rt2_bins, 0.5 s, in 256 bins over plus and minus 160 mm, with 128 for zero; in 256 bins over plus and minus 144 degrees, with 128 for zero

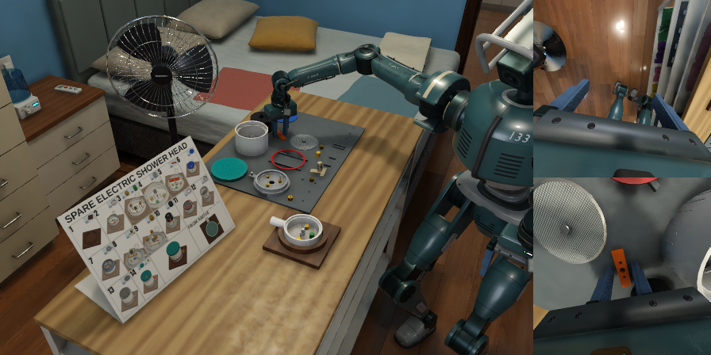R 249 -707 820, 0 -1 -100, 98 -19 0, 32. L 436 276 1037, 1 0 -100, 22 -98 0, 110. Base. Camera 1212 490 1802, -47 -63 -61, -80 60 0

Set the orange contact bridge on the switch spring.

0 128 128 127 128 128 128 255 128 128 128 128 128 128 0 128 128 128
